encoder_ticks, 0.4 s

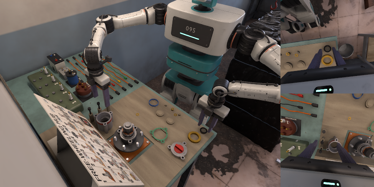R joints 83 37 -84 80 84 -91 46, 543 -220 943, 0 0 -100, 5 100 0, 85. L joints 76 66 -105 139 65 -76 71, 273 238 851, 0 0 -100, 10 100 0, 45. Torso joints 404. Base. Camera 919 358 1602, -56 -47 -68, -65 76 1
2997,2465,1087,2957,3009,1018,2571,85,2909,2800,856,3625,2786,1180,2852,45,404,0,0,2048

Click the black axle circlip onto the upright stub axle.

2997,2465,1087,2957,3009,1018,2571,85,2903,2797,853,3620,2779,1183,2851,45,404,0,0,2048
